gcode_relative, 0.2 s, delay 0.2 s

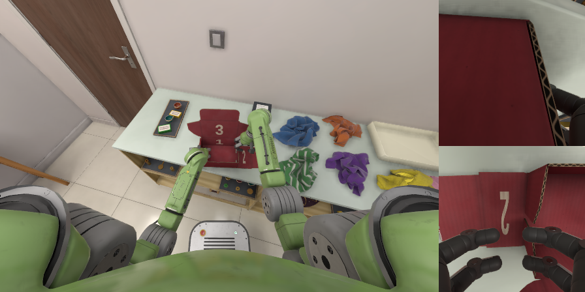R 518 -137 85, 8 8 -99, 2 100 8, 23, tips 18 -20 130, 18 19 130, -18 19 130, -18 -20 130. L 534 106 22, 61 4 -79, -1 100 3, 5, tips 18 13 130, 18 -8 129, -18 -9 130, -18 12 130. Base. Head 0 57. Camera 101 1 760, 54 0 -84, 0 -100 0

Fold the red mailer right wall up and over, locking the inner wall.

T1 G91 G1 X-0.1 Y-39.6 Z-8.0 A1.8 B0.8 C0.1 S23.9
T2 G91 G1 X-0.1 Y-0.3 Z0.1 A0.0 B0.0 C0.0 S0.1
